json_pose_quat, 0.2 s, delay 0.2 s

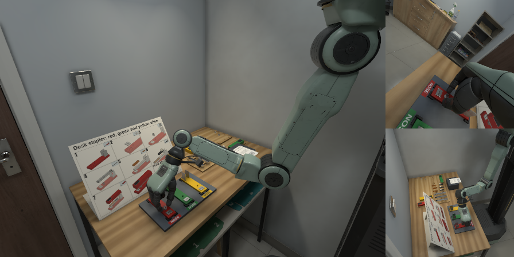R 446 330 822, 0 2 -100, -2 100 2, 7, tips 19 37 149, 21 74 150, 8 54 80, -13 50 71. Base. Camera -30 630 1383, 66 -63 -41, -70 -71 -2
{"arm": {"position": [0.446, 0.330, 0.822], "rotation": [0.000, -0.009, 1.000, 0.011], "gripper": 0.007, "thumb": [0.019, 0.037, 0.149], "index": [0.021, 0.074, 0.150], "middle": [0.008, 0.054, 0.080], "ring": [-0.013, 0.050, 0.071]}, "base": [0.000, 0.000, 0.000]}

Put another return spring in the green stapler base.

{"arm": {"position": [0.447, 0.327, 0.841], "gripper": 0.011, "thumb": [0.019, 0.035, 0.149], "index": [0.021, 0.078, 0.150], "middle": [0.008, 0.053, 0.089], "ring": [-0.013, 0.049, 0.078]}}
